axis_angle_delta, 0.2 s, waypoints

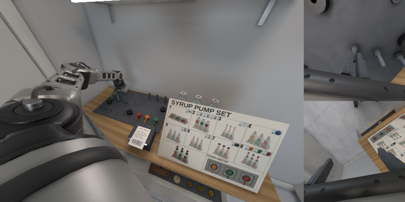R 371 -284 432, 0 0 -100, 0 100 0, 110. L 402 654 55, 14 5 -99, -36 93 0, 8. Base. Head 44 40. Camera 101 60 548, 55 54 -64, 70 -71 0

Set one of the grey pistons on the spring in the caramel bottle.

left position: 0.1 -0.1 1.4; rotation: 0.50 -0.47 -0.73 0.1; gripper: 0.5
base: 0.0 0.0 0.0
head: -0.2 0.0
